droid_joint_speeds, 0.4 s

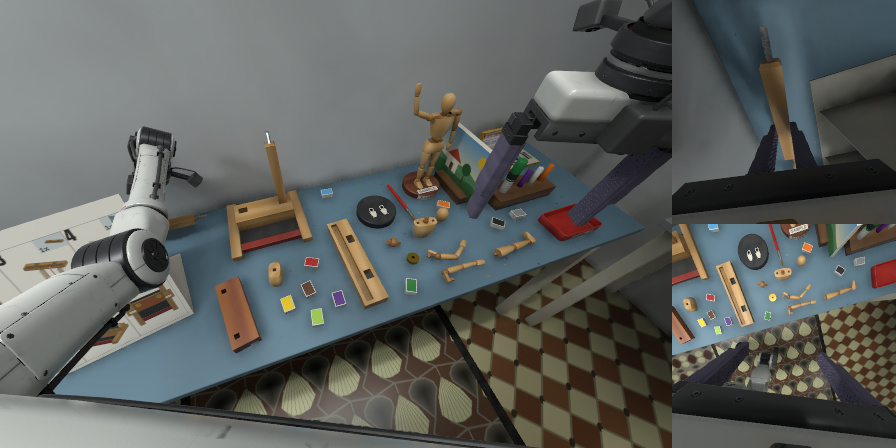R joints 114 52 -95 110 109 -99 59, 407 -230 343, 0 0 -100, 0 -100 0, 128. L joints 52 12 21 41 -40 -94 -89, 521 542 68, -22 45 -86, -90 -43 0, 23. Torso joints 383. Base. Camera 146 7 607, 63 6 -78, 9 -100 0

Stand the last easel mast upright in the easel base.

[0.00, 0.00, 0.00, 0.00, -0.01, 0.01, 0.00, 0.00, -0.05, 0.15, -0.43, -0.01, 0.45, -0.08, 0.14, 1.00, 0.003, 0.000, 0.000, 0.000]
